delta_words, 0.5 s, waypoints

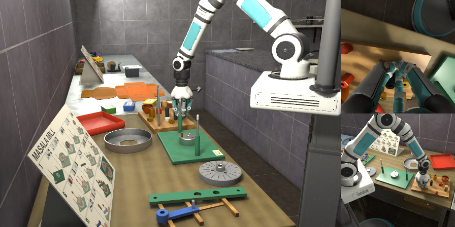R 49 478 1492, 0 100 0, -42 0 -91, 1, tips 0 -7 147, 7 -2 149, 4 7 148, -4 9 148, -8 -4 149. Base. Camera 1375, 0 30 95, 100 1 0

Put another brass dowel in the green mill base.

R right 18 up 85 near 32 cw 1 open 33t500526481i463512466m477468468r518467467l538515466
